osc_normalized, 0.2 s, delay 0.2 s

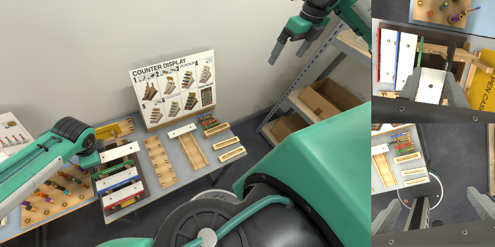R 437 -244 1255, 0 0 -100, 0 -100 0, 110. L 437 450 999, 13 10 -99, 99 4 13, 40. Base. Camera 120 272 1580, 49 -25 -83, -39 -92 5

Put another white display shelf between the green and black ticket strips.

[0.002, 0.002, 0.000, 0.000, 0.000, 0.000, -1.00, -0.001, 0.044, -0.089, 0.000, 0.000, 0.000, 0.34, 0.000, 0.000, 0.000]
